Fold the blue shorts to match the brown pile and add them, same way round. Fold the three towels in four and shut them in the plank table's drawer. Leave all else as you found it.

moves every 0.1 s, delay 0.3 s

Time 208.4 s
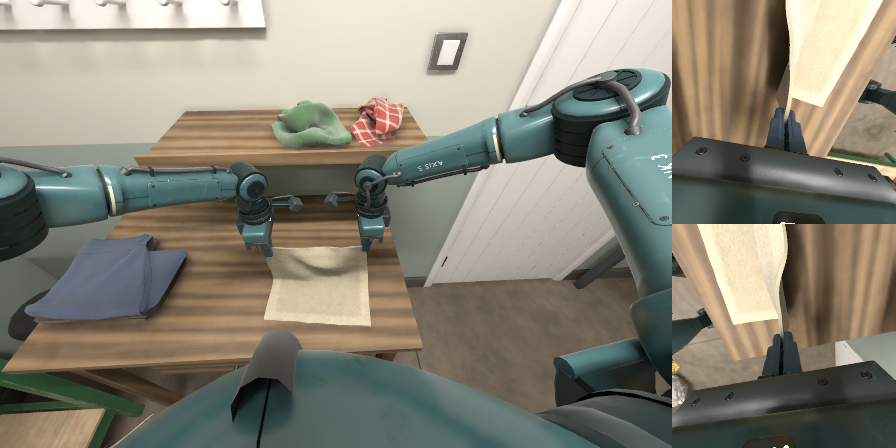C546 R520626347500600499495501600002e577534319 L458629345500600500505500400003e413545292 E488546

R500500499501500500500
R500503497502500501500 L499503500502501500500
R501506495504500501500e505503499 L498506500504501500500
R501509492505500500500e506506499 L496508500505500501500
R500509491506500500500e506507499 L496509501506500501500
R501509491507499501500e509511498 L496510500507500501500
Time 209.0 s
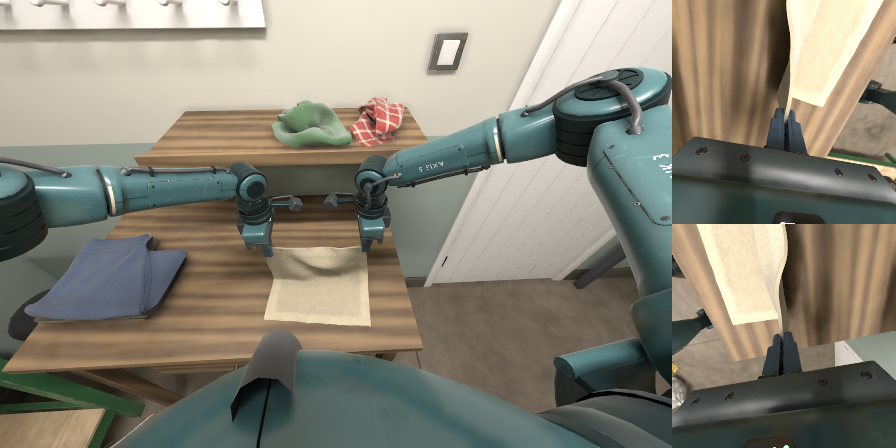C546 R520627347500600501495499600002e578534318 L458630345500600502505502400003e412545292 E488546

R501510490508499501500e511511497 L496510500507500500500
R501511489508500501500e507510498 L497511499508500500500
R501512488508500501500 L498511499508500501500
R501511488509500501500 L499511498509500501500
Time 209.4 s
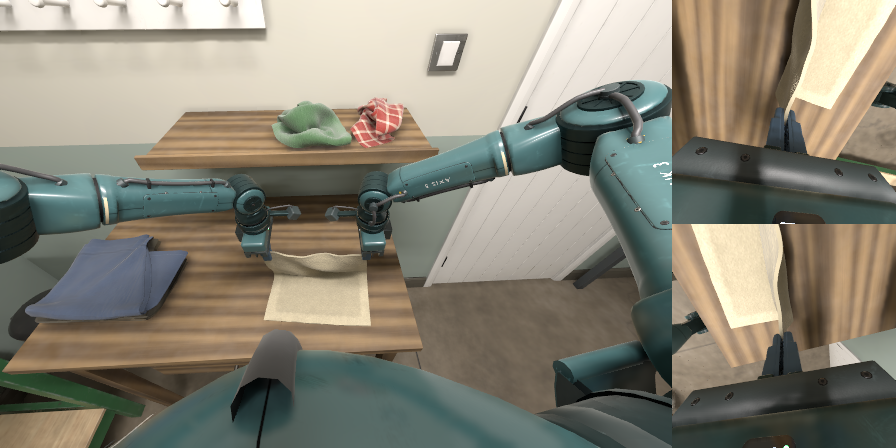C546 R521632342499599512495488599002e582538318 L456634345499599512505512401003e410546291 E488546

R501512487509500500500e504513499 L499512496509500501500e496502498
R500511487509500500500e506520498 L500511493509500500500e495502497
R500511488509500501500 L500510490509500500500e493502496
R500510488510500501500 L501510487509500500500
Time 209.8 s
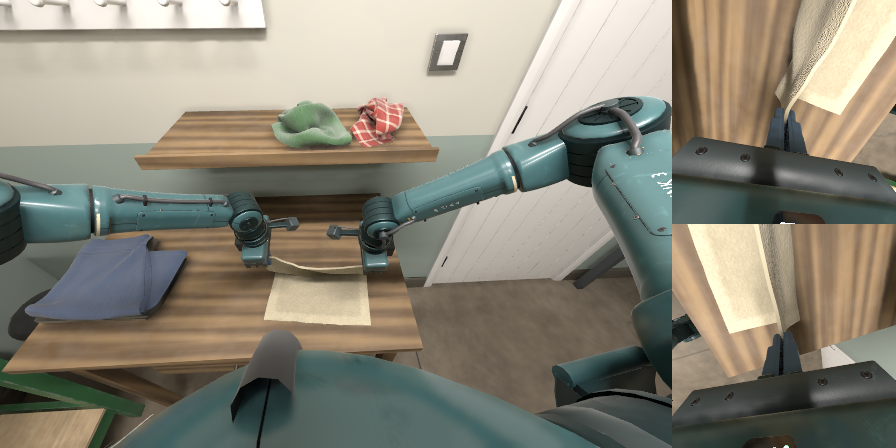C546 R521636338498597523495477597002e584542317 L456639344498597522505523403003e408547290 E488546

R501511487510500500500 L501511485509500501500
R500511486509500501500 L500511485509500501500
R500512486509499501500 L500511485509501500500
R500512486508500501500 L501511485509500500500
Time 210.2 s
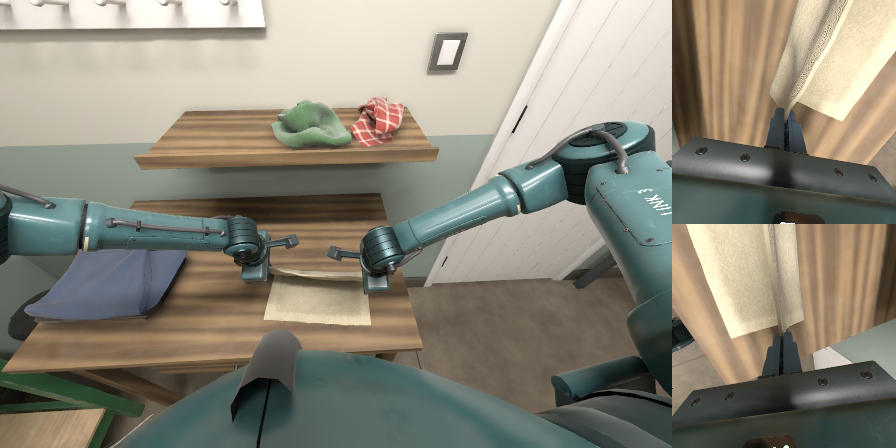C546 R521640332498593535496465593002e584549316 L456643339498594535505535406003e405548288 E488546

R500512486508500501500 L501512486508500500500
R500512486506500500500 L501512486507500500500
R500513485505500500500 L500513486505500500500
R500513486505500500500 L501513486505500501500
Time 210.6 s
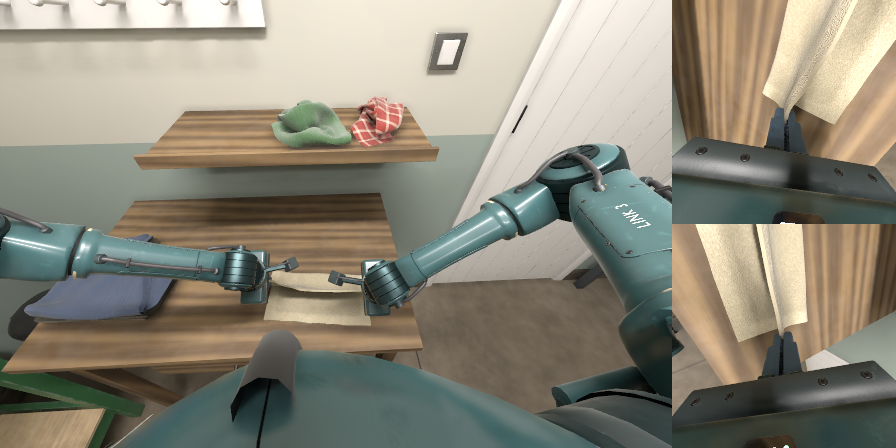C546 R522645327497589546496453588002e583557316 L456647333497589546505546411003e402554285 E488546

R501512486505500500500e491513499 L501512487504500501500
R501511488504500500500e481502505 L501511488504500500500e495520489
R501510489503500500500e469491511 L500509490504500500500e493519488
R500506494e475491509 L499506494
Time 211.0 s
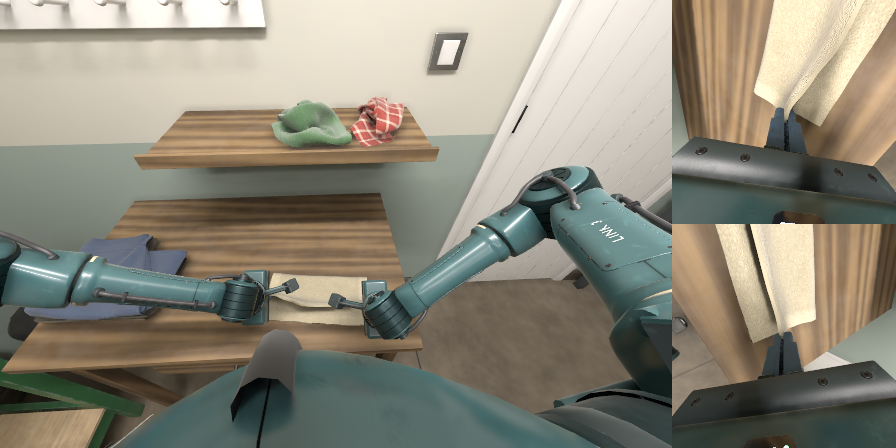C546 R522651321497585553496447585002e580564315 L457653327497585553504553415003e401561283 E488546

Re489495504 L500501499
R501500500500500500500 L501500500
hold
L500500500
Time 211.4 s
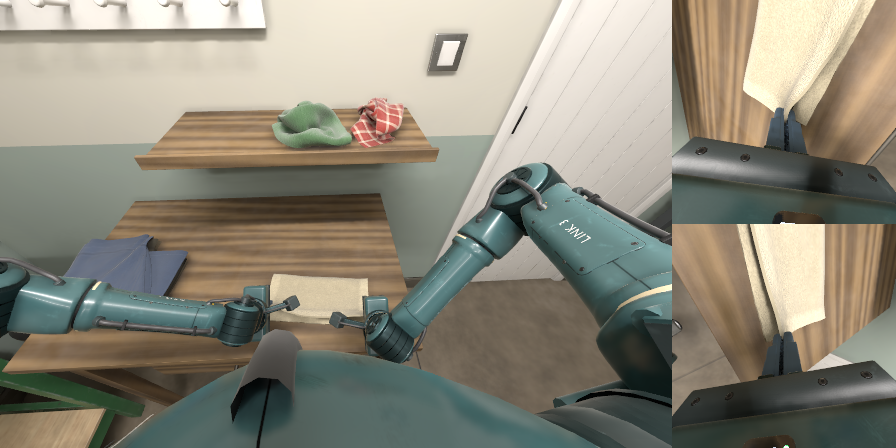C546 R522655317497583556496444583002e571562318 L457657324497583556504556417003e400567280 E488546

hold
R500501498e496499501 L500501497
R500502495e493499502 L500501494
R500502494e491499502 L500501492
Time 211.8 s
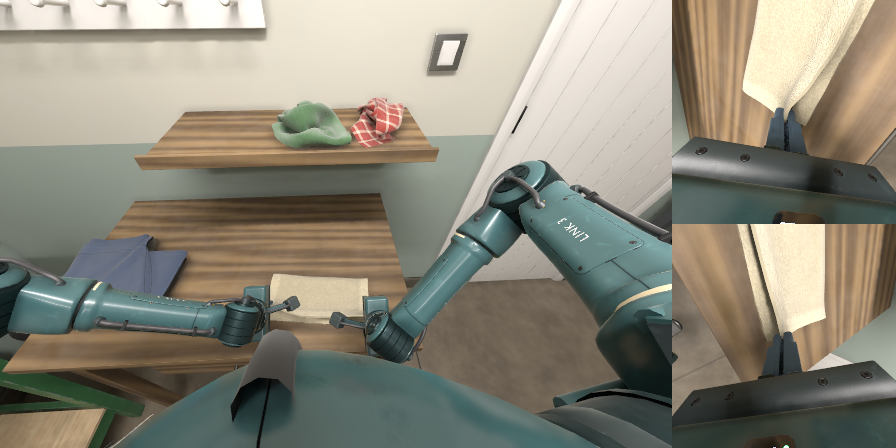C546 R522655317497583556496444583002e572561318 L457656323497583556504556417003e400567280 E488546

R501502494500500500522e491500501 L500501493500500500521
R500501496e494499501
R500501498
L500500500
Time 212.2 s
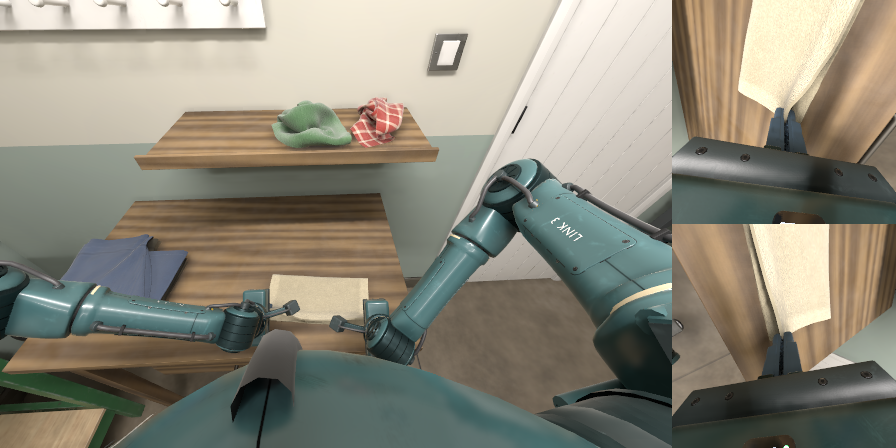C546 R522655315497583556496444583009e568561319 L457657321497583556504556417008e399567279 E488546

hold
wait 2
R503497495e496497501 L499496494500500500503
R506493490500500500506e493492503 L497492487500500500506
R507490488e493491503 L496490485
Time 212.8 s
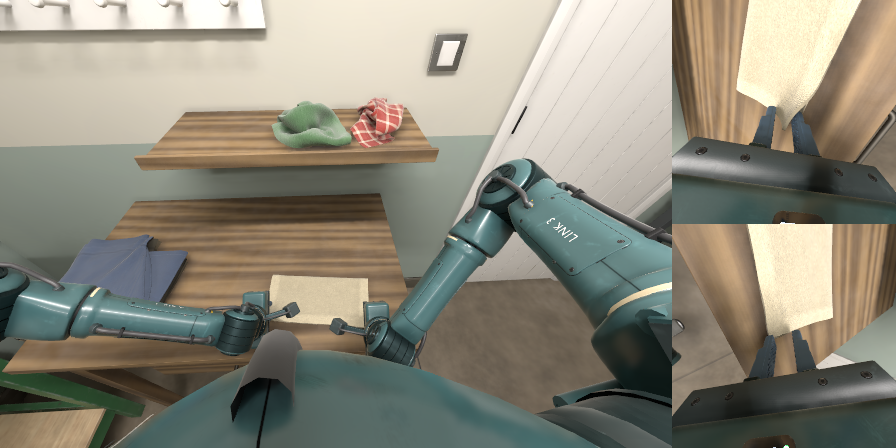C546 R522656314497583556496444583024e568561319 L457657320497583556504556417024e399568279 E488546

R508489490500500500503 L495489486500500500503
R509490494497501500500e514492500 L494489490498498500500
R511490498494502500503e527493496 L492489493496495499500
R511490499493503500500e533492495 L492489495494494499500
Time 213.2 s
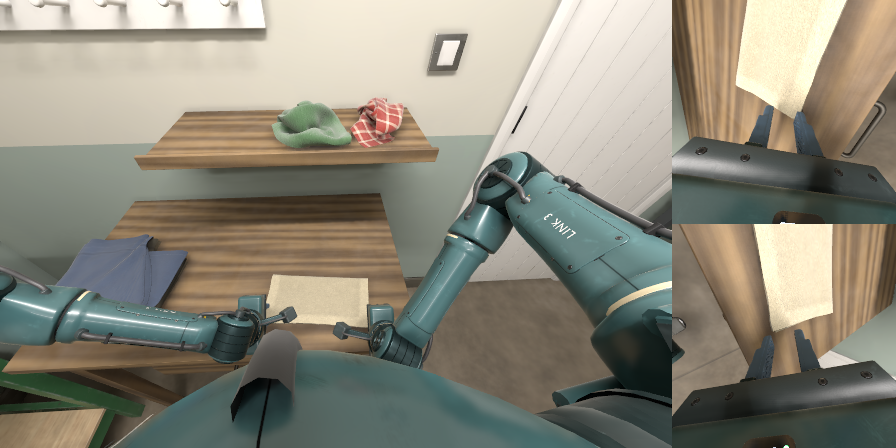C546 R525653310497583556496444583032e566558320 L456654316497583556504556417033e396566277 E488546

R511489500492503500503e534491493 L491488495494494498505
R511489501492503500500e534491491 L490488495494494498500
R512489502492503500500e533493488 L489489495494493499503
R512490502492504500500e531493488 L488489495493493499500
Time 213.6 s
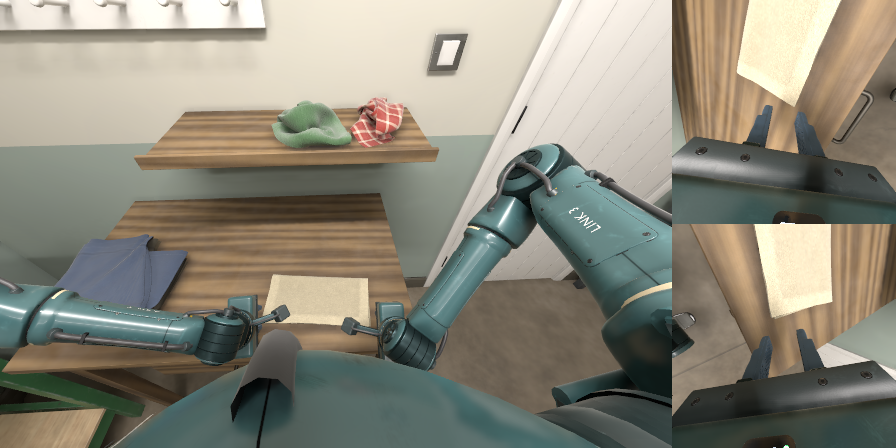C546 R529648309498587549499451587038e578554318 L453649312494586550510551414037e392561275 E488546

R512490503492504500505e530493487 L488489496493493499503
R511490505492503500500e527494486 L487489497494493498500
R511490506492503500503e526493486 L487489497494493498500
R511491508492503500500e523494486 L487490496494494499500
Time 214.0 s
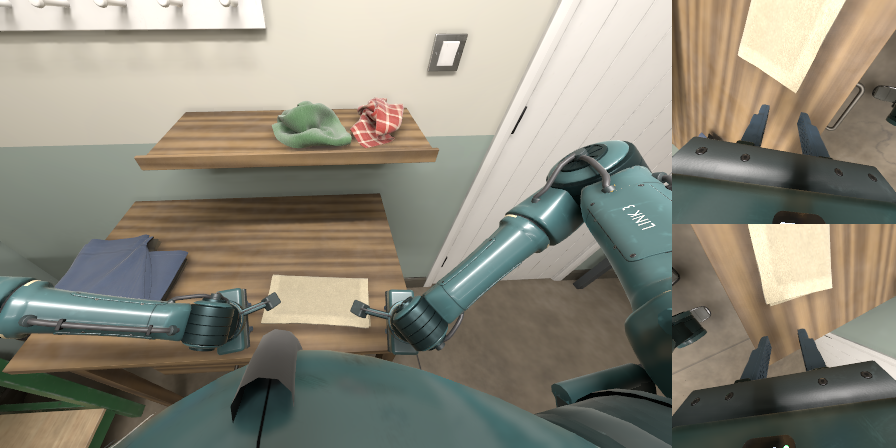C546 R534644310500592539504462592042e592551313 L448644310492591541520542411044e388556273 E488546

R510492509493503500500e520498486 L488491497494495499505
R509493510493503500500e518500487 L487493498495494499500
R508494510494502500504e513501489 L488494498495495499500
R508495510495502500500e510498492 L489494498496495499500
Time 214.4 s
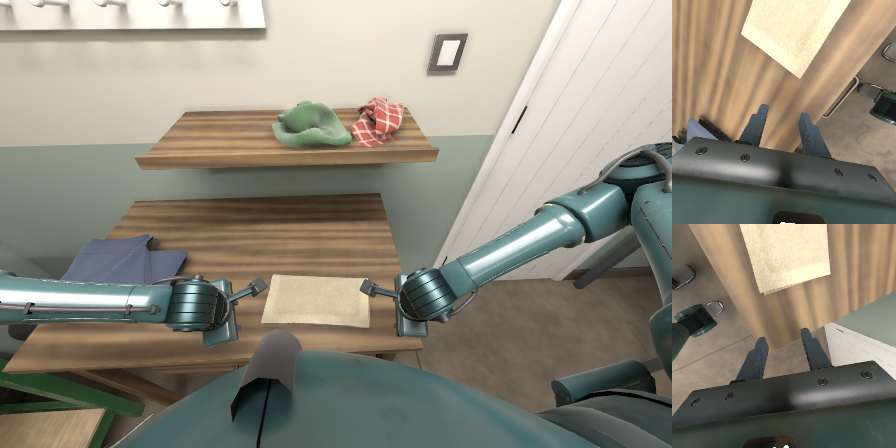C546 R538639313501596527508473596046e602549307 L442640309491594532529534410048e385551270 E488546

R507496509495502500500 L491495499496496499500
R504498506 L495497499
hold
hold
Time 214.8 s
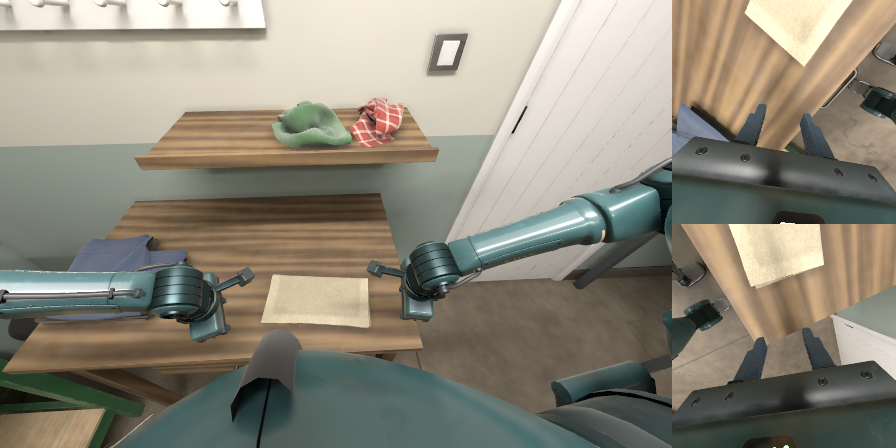C546 R542637316502598519511481598050e607548303 L438637308490596525537527411049e382548267 E488546

R500500500 L500501500
hold
hold
B496499496
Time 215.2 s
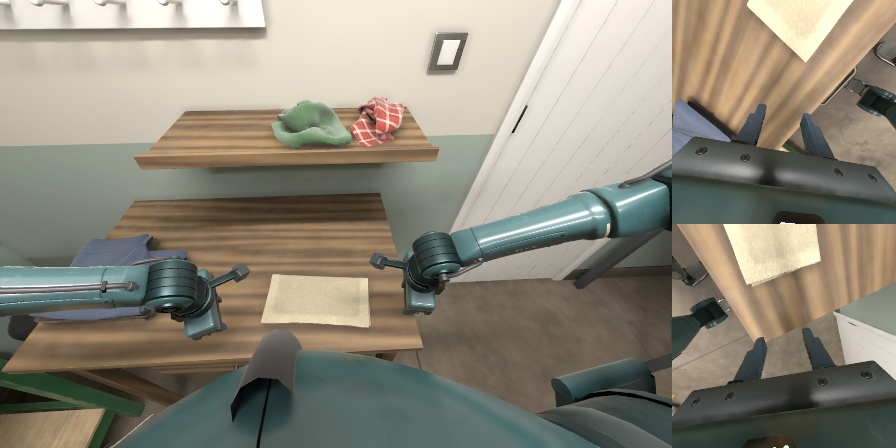C546 R542636318502598517512483598050e607547303 L437636308490597524538526411049e382548267 E488546

B484495485
B468491470
B456488459
B453488456
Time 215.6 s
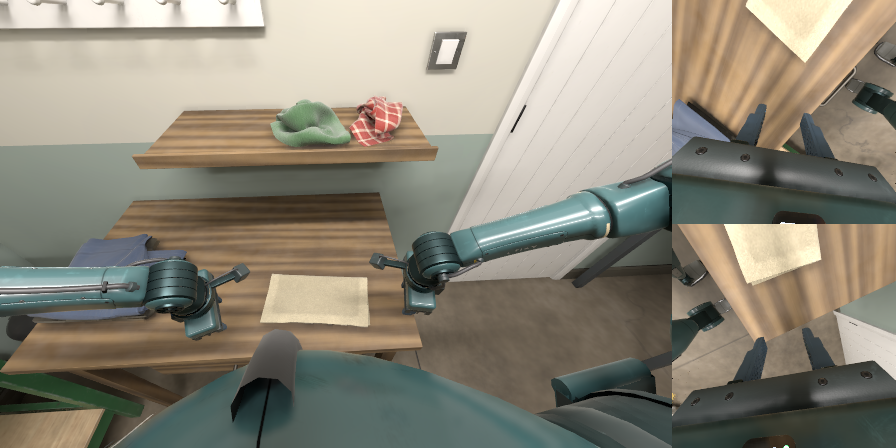C546 R543636317502599517512483598050e606547305 L437636307491597523538525411049e381548266 E488546

B459490461
B473493474
hold
hold
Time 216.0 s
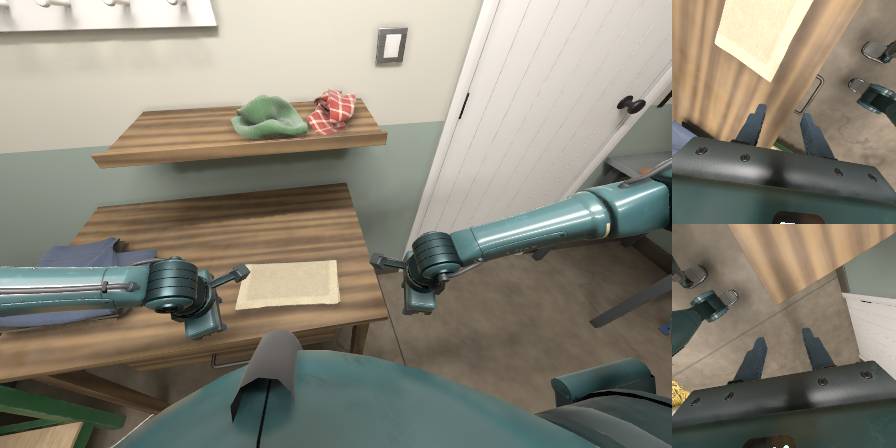C546 R542636318502598518512482598050e607547304 L437636308490597524537526411049e382548268 E488546

hold
hold
hold
hold
